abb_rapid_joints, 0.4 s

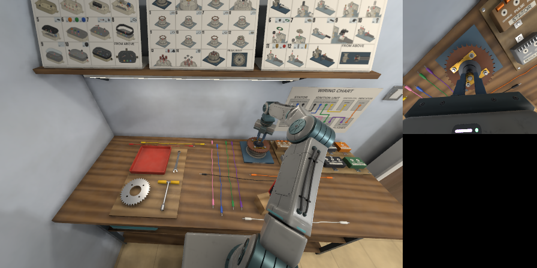R joints 33 58 33 62 -31 67 -147, 692 -195 133, 0 -1 -100, -56 -83 0, 18. Torso joints 590. Base. Head 2 41. Camera 8 153 760, 75 3 -66, 4 -100 0
MoveAbsJ [32.9,58.3,33.0,62.5,-30.5,67.0,-146.9], vmax, fine, tool0;
g_MoveTo 18.1;
Set_torso [590.1];
Set_base [0.0,0.0,0.0];
Set_head [2.3,41.2];

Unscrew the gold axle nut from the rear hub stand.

MoveAbsJ [31.8,58.0,31.0,62.1,-28.8,67.2,-138.8], vmax, fine, tool0;
g_MoveTo 33.1;
